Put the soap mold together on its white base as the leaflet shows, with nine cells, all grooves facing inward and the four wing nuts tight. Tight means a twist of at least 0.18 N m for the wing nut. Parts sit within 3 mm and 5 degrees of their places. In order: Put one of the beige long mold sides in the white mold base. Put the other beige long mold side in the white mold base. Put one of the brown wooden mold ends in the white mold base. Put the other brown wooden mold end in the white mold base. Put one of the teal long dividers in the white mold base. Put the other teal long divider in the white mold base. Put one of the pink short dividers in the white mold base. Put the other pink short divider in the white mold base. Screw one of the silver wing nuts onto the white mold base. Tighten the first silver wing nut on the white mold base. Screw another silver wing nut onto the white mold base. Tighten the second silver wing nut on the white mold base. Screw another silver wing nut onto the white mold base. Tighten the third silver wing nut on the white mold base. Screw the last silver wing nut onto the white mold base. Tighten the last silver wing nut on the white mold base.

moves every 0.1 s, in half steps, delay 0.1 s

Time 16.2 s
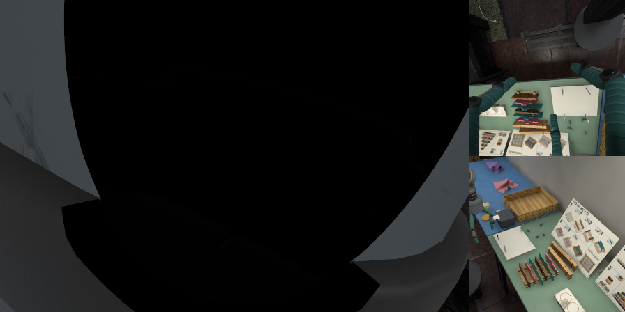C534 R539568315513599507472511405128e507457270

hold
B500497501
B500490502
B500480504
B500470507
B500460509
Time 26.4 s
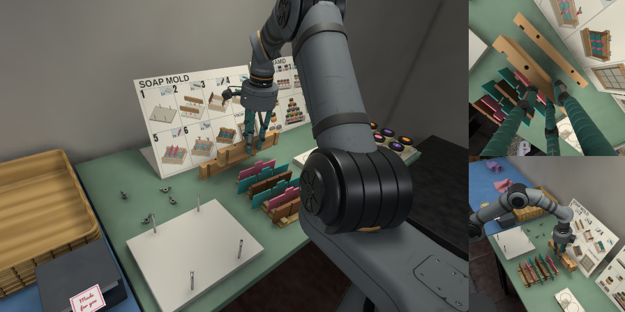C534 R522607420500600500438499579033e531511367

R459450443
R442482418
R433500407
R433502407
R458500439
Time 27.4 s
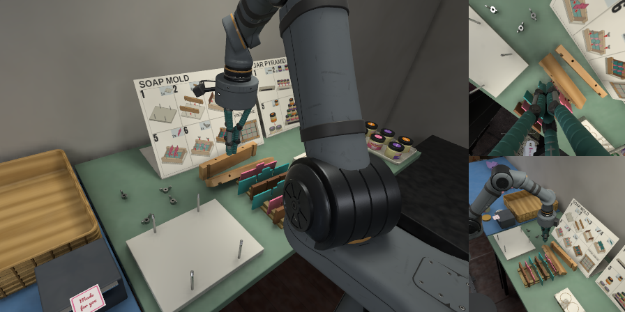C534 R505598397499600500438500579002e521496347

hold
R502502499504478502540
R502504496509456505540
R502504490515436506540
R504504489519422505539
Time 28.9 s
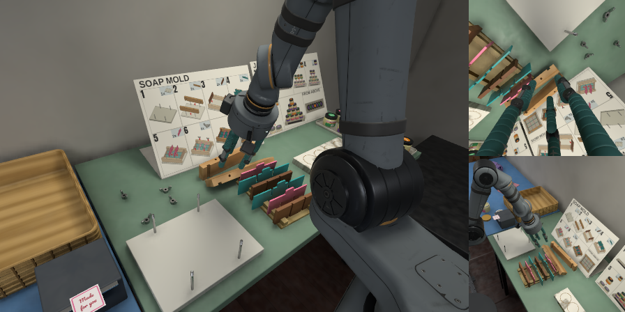C534 R506602391479593531423504436048e535486336

R502500496512470496500
R502500496513468494500
R501500494515468493500
R501502494515468493500
R501500494515466493500e534510498
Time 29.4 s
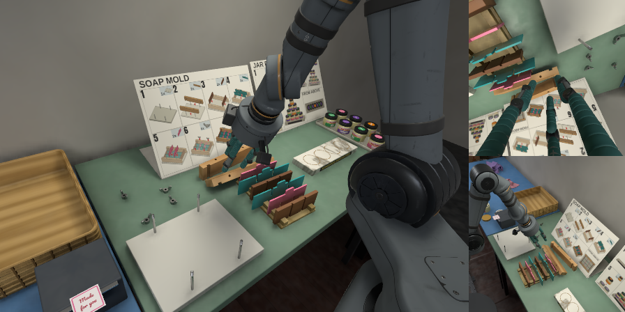C534 R507603390476590537446519418048e543487338

R499502493518460491500
R501502492529446485500
R498504488538434480500e526518484
R497504487542428476500e520518484
R500504487543428473500e517522483
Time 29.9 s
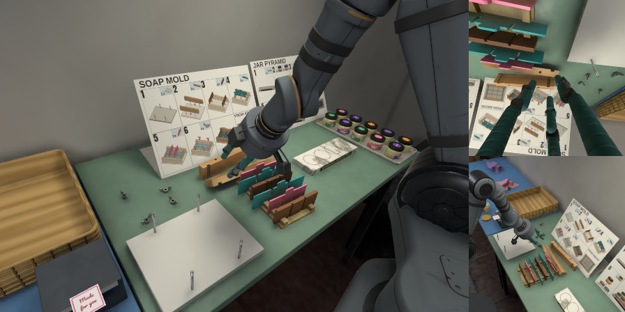C534 R507604388469583547493547412048e550490336

R498504488545432469500e515524480
R499512493542442472500
R493526503524466486500
R487540513506488495500
R485536517
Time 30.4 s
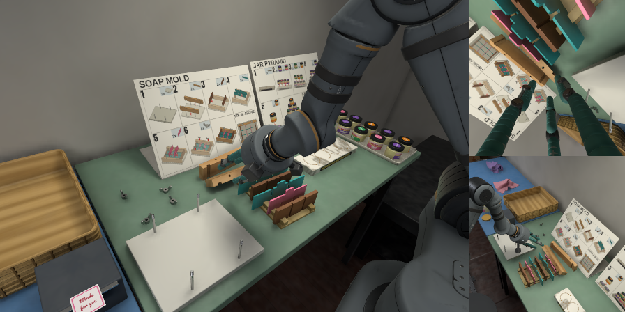C534 R506608387461574555542568440048e550497334

R492524512
R497514505
R497508503
R497504503
hold
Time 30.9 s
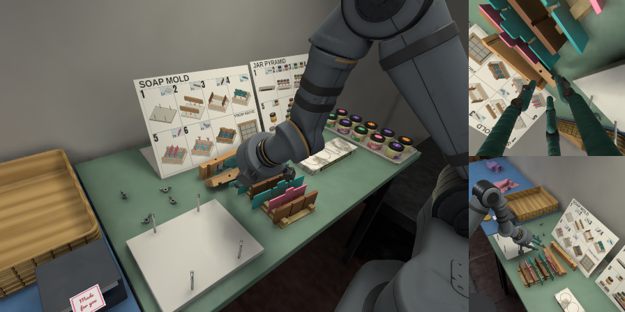C534 R505613390461574555543567439048e546502339

hold
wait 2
R498506504
R498510510
R494514515
R494518518
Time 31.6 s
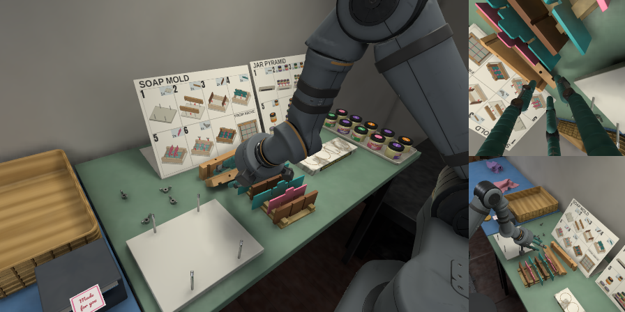C534 R504615391461574555543567439048e545503340

R492520519
R492520519
R493516516
R494514512
R495512509
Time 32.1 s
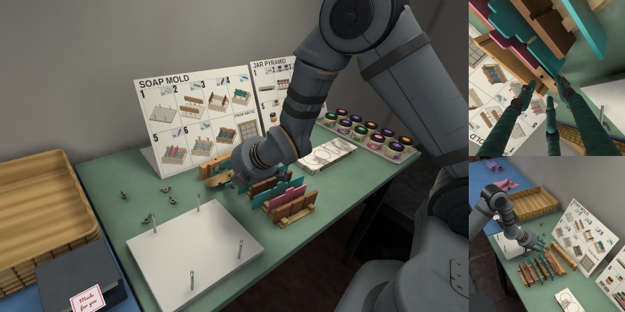C534 R502619396461574555542567439048e542508345

R495514509
R493514511
R493512511
R493510508
R497508505
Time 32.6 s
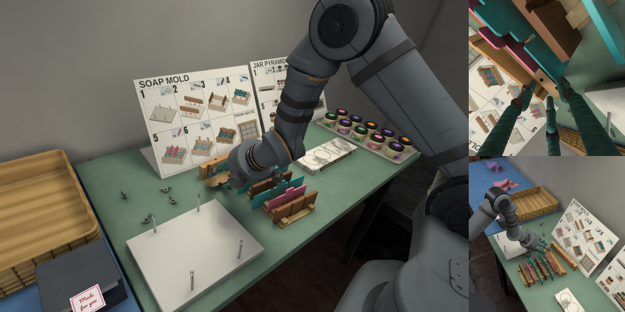C534 R500623399461574555543567439048e540511347

R500506503
hold
hold
R500500500500502500460
R500500500500502500460
R500500500500500500460
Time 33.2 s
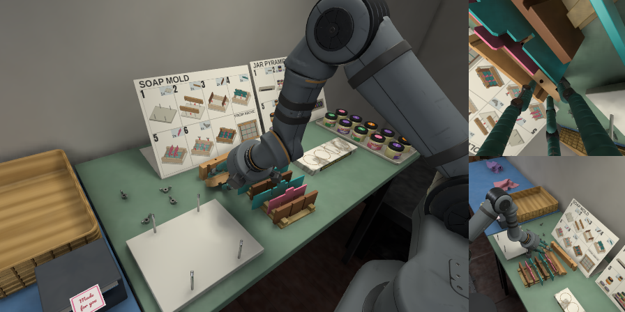C534 R500624399462574555542567439047e539512348

R500500500500498500460
R502500499500500500490
R502504499499500498490
R503506497499500498490
R502506499499500498490
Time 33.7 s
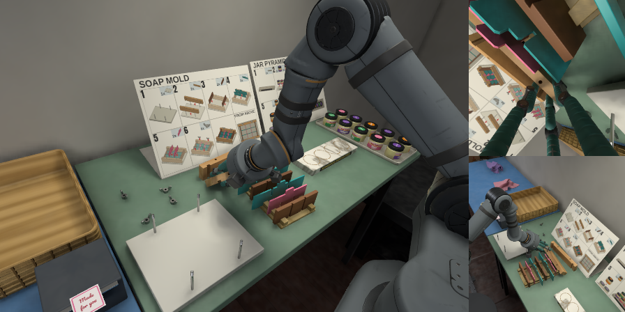C534 R500623399461573556542568440033e540512348

R502506499499500498490
hold
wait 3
Re484494513
Re473492521
hold
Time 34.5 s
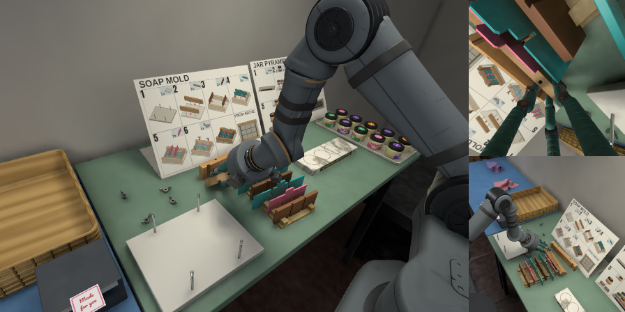C534 R500623399461573556542568440033e539512349

Re472494520
Re463496527
R500504500
R498500501e482492512
R498492501499502498500e483488508
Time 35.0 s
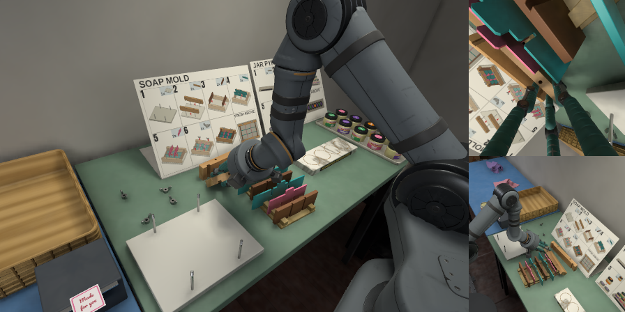C534 R500623399461573555542568440033e533510354

R497482503e497480497
R498474501e508476488
R500468500496500495500
R500470503487500490500
R497472505479500483500
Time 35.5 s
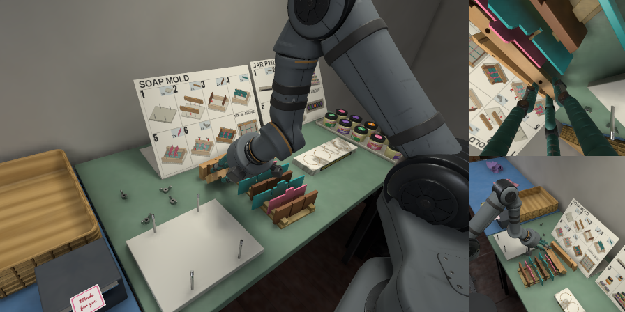C534 R500618399463575554543566438033e533505353

R497472505475498479500
R500474503477498480500
R498478501477500485500
R496480501477500485500
R494478499475500482500e455490492
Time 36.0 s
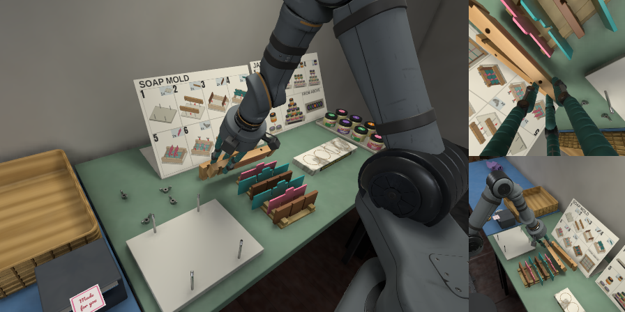C534 R500612400475590535552543426033e536495350

R499476498472500478500e458502495
R507472502473502476500
R505472503473502476500
R503478503478500479500
R500486500484500487500
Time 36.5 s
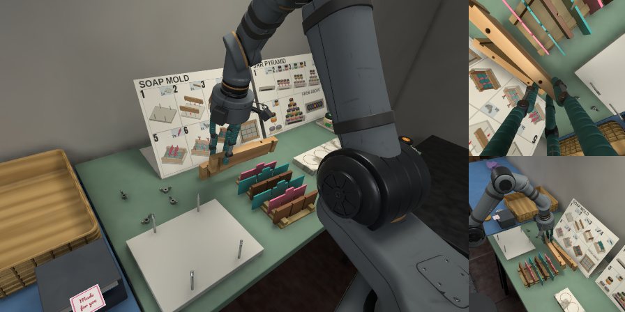C534 R499604400492599510557512419033e527496352

R500490500491500492500
R503494500496500495500
R500498500497500497500
hold
hold
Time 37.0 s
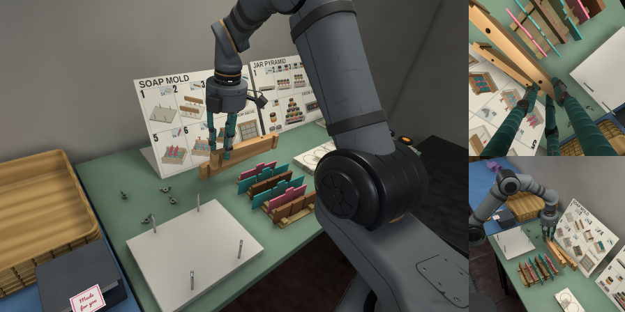C534 R499602401499600501557501418033e524499355

hold
hold
R499476498
R492456491
R472462461
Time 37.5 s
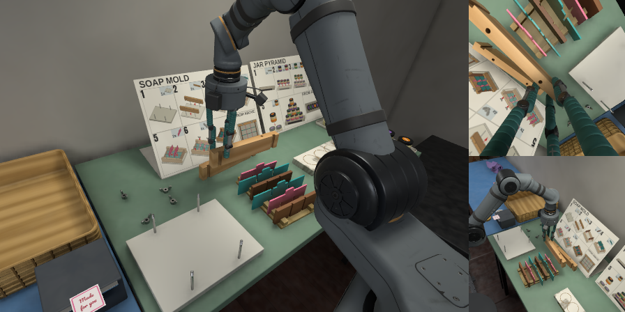C534 R499599400499600500557501418033e524499355

R449482433500498497500
R437496418
R435500416500498497500
R437500418499496498500
R438498419
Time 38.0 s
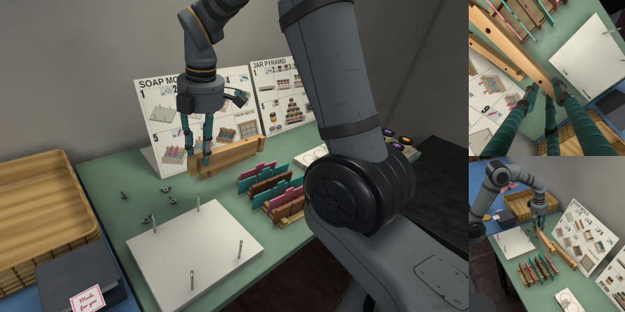C534 R484595382500600501558500419033e518493343

R437498418
R437500415500498500500
R438500416499496498500
R437500418499496498500
R438504419
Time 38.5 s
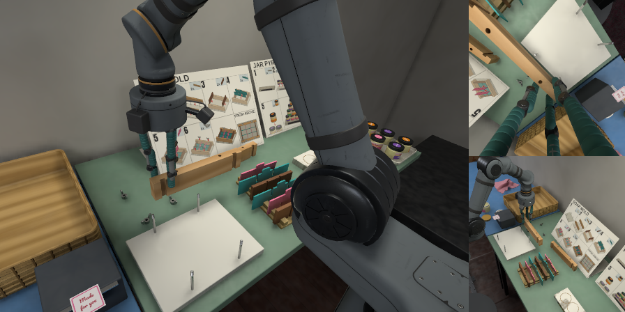C534 R467595360501600500561499421033e508492331

R444510427500498500500
R465518453
R486526483
R499522498
R501512502
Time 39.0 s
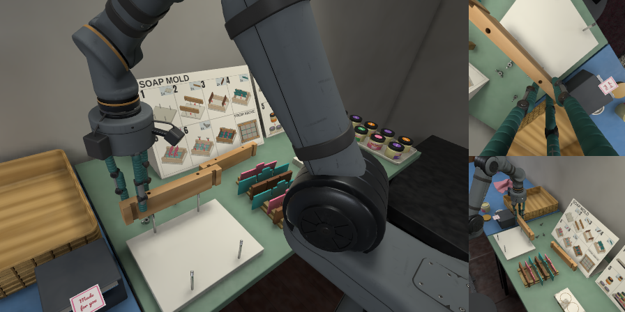C534 R457600347501600499562499421033e499493324

R503504500
hold
R500500500
R500500500
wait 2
R502504499
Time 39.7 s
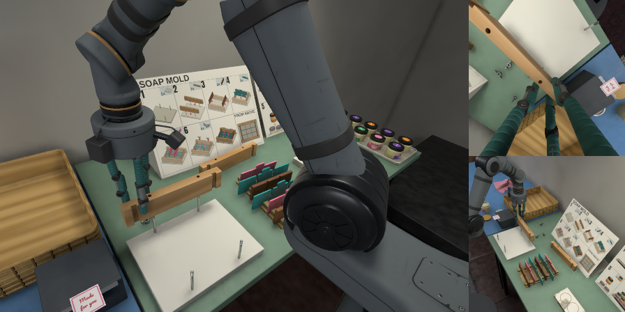C534 R457601347501600499562499421033e498494324

R502508499
R502510499
R502510499
R501510502
R501508502
